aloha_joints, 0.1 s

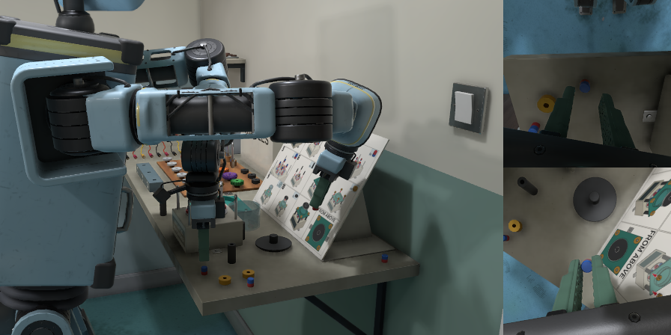R joints 104 27 -103 77 -64 80 -90, 494 -123 139, -24 24 -94, 70 71 -1, 13. L joints 110 -14 -116 105 92 -60 101, 242 -107 51, 1 0 -100, 25 97 0, 30. Torso joints 508. Base. Camera -44 -1129 529, 34 90 -27, 93 -36 1
[1.920, -0.241, -2.032, 1.828, 1.611, -1.045, 1.766, 0.27, 1.814, 0.478, -1.796, 1.341, -1.114, 1.393, -1.574, 0.11, 0.508, 0.000, 0.000, 0.000]

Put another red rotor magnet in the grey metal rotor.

[1.886, -0.239, -2.030, 1.817, 1.579, -1.064, 1.770, 0.27, 1.818, 0.479, -1.795, 1.344, -1.114, 1.394, -1.572, 0.09, 0.507, 0.000, 0.000, 0.000]
